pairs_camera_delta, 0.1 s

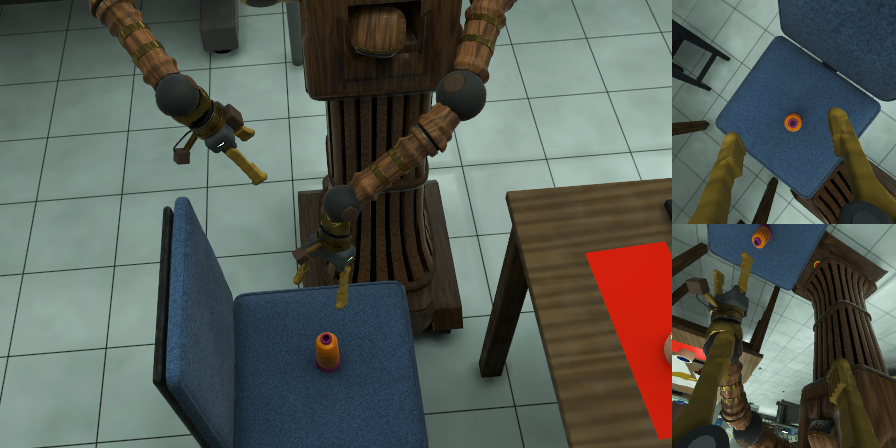R -157 -128 1491, 52 41 75, -26 -76 60, 100. L -31 132 1616, -21 81 55, -82 -45 36, 90. Camera 2183, -4 -58 -81

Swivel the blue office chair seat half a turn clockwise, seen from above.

R: position x=-57 y=+91 z=+8 rotation rx=+20.2 ry=+22.8 rz=+40.9 | L: position x=-1 y=+0 z=+0
